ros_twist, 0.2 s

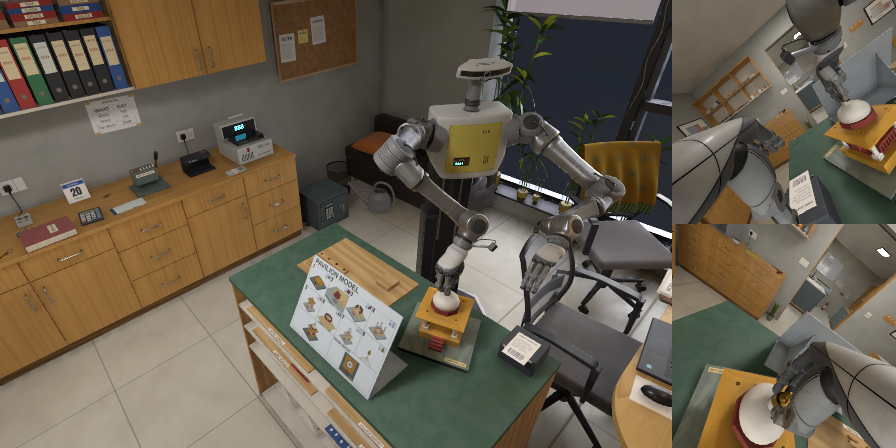R 666 -236 216, 0 0 -100, 55 -84 0, 16, tips 16 33 133, 27 63 135, 7 67 135, -11 47 60. L 697 30 232, 28 -31 -91, -62 67 -42, 104, tips 9 10 133, 25 -112 135, 6 -113 135, -11 -113 131. Base. Camera 1665 -641 1183, -83 3 -56, 7 100 -5

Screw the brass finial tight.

right_twist: {linear: {x: -0.002, y: 0.001, z: 0.073}, angular: {x: 0.00, y: 0.00, z: 0.00}}
right_gripper: {position: 0.035}
right_thumb: {thumb_x: -0.005, thumb_y: -0.036, thumb_z: 0.001}
right_index: {index_x: 0.000, index_y: 0.067, index_z: -0.005}
right_middle: {middle_x: 0.001, middle_y: 0.044, middle_z: -0.002}
right_ring: {ring_x: 0.000, ring_y: -0.006, ring_z: 0.021}
left_twist: {linear: {x: 0.000, y: 0.000, z: 0.000}, angular: {x: 0.00, y: 0.00, z: 0.00}}
left_gripper: {position: 0.104}
left_thumb: {thumb_x: 0.000, thumb_y: 0.000, thumb_z: 0.000}
left_index: {index_x: 0.000, index_y: 0.000, index_z: 0.000}
left_middle: {middle_x: 0.000, middle_y: 0.000, middle_z: 0.000}
left_ring: {ring_x: 0.000, ring_y: 0.000, ring_z: 0.000}
cmd_vel: {linear: {x: 0.000, y: 0.000}, angular: {z: 0.00}}
